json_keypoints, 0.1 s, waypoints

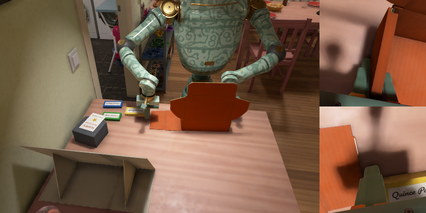R 452 -393 27, -4 -9 -100, -5 -99 9, 0. L 519 12 20, 39 -3 -92, -12 -99 -2, 9. Base. Camera 1371 -395 826, -78 6 -63, 8 100 -1
{"right": {"points": [456.2, -382.6, 146.9, 452.3, -383.2, 26.6, 451.3, -403.1, 28.4]}, "left": {"points": [471.4, 15.7, 130.5, 517.0, -2.9, 20.1, 520.6, 26.4, 20.6]}, "base": [0.0, 0.0, 0.000]}

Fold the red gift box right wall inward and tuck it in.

{"right": {"points": [456.7, -381.3, 135.1, 452.7, -382.0, 14.7, 451.8, -401.9, 16.5]}, "left": {"points": [470.3, 15.3, 122.5, 518.8, -1.1, 13.1, 522.3, 26.3, 14.0]}, "base": [0.0, -0.1, -0.001]}
